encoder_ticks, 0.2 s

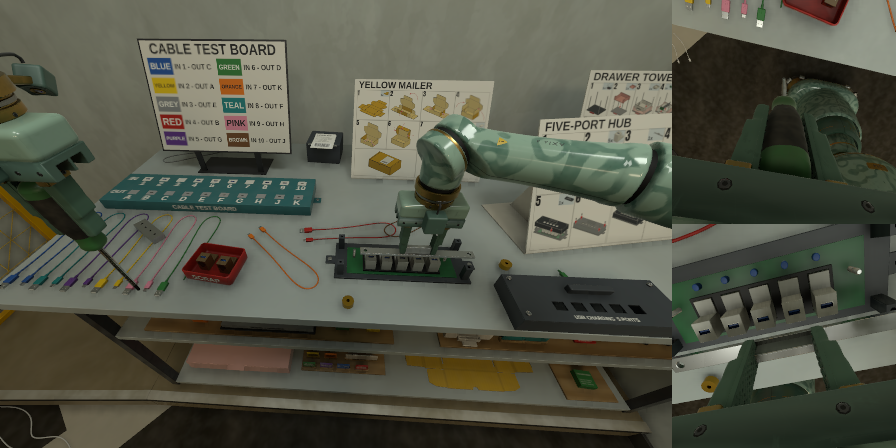R joints 104 32 -97 93 -119 103 29, 526 -143 89, -1 0 -100, -1 -100 0, 49. L joints 146 68 -110 120 162 -128 96, 383 322 264, 0 0 -100, -2 -100 0, 29. Torso joints 275. Base. Camera 176 4 466, 74 4 -68, 5 -100 0
3233,2408,947,3109,698,3222,2382,49,3713,2827,799,3411,3889,586,3142,29,275,0,0,2048

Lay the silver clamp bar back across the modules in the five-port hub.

3211,2337,941,2982,699,3198,2339,39,3713,2827,800,3411,3890,586,3142,19,275,0,0,2048
